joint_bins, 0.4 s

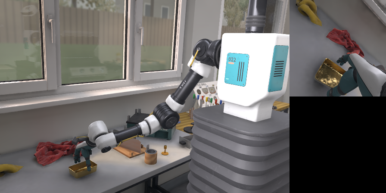R joints 13 23 62 -15 -68 82, 417 -530 804, 0 0 -100, 15 -99 0, 87, tips 15 -4 125, 24 98 126, 6 98 126, -10 40 66, -22 39 60. Torso joints 457. Base. Camera 845 527 1394, -58 -79 -22, -81 58 4

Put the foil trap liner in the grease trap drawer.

129 128 126 128 129 128 221 128 131 128 128 125 128 128 124 128 128 128 128 128 128 128 128 128 128 128
